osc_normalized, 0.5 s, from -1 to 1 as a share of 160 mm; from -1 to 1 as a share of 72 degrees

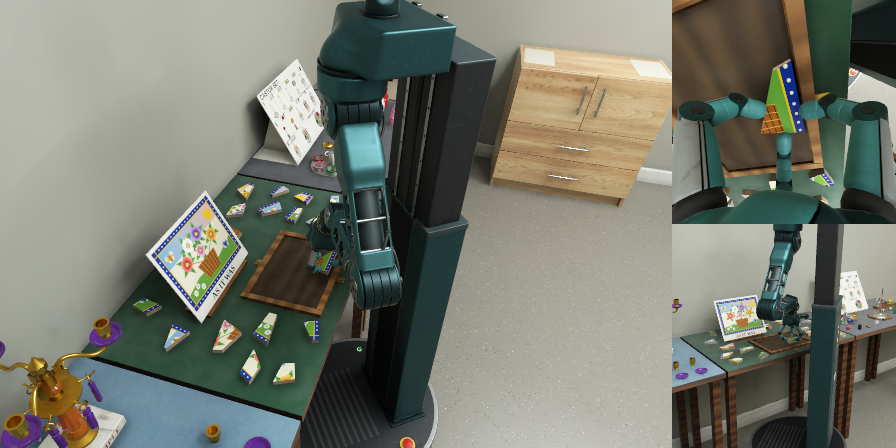R 87 -131 37, 1 -4 -100, -14 99 -4, 41, tips 0 -31 137, 24 14 137, -23 13 137. Base. Camera 421 785 952, -29 -73 -62, -93 36 2

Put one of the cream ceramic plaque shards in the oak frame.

[-0.003, 0.000, -0.006, 0.013, 0.004, 0.003, 0.65, 0.000, 0.000, 0.000, 0.000, -0.006, -0.001, 0.000, 0.000, 0.000, 0.000, 0.000, 0.000]
